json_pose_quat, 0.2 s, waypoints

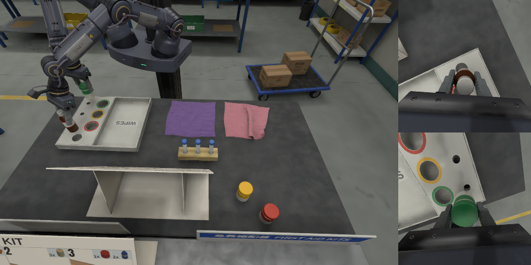R 471 -101 121, 0 0 -100, 6 -100 0, 50. L 692 2 143, 34 -6 -94, -17 -98 0, 39. Base. Camera 998 733 747, -59 -23 -77, -38 93 1
{"right": {"position": [0.471, -0.101, 0.121], "rotation": [0.000, 1.000, 0.031, -0.001], "gripper": 0.050}, "left": {"position": [0.692, 0.002, 0.143], "rotation": [0.015, 0.981, -0.086, 0.173], "gripper": 0.039}, "base": [0.000, 0.000, 0.000]}

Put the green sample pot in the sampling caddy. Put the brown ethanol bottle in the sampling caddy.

{"right": {"gripper": 0.047}, "left": {"position": [0.701, 0.005, 0.142], "gripper": 0.034}}
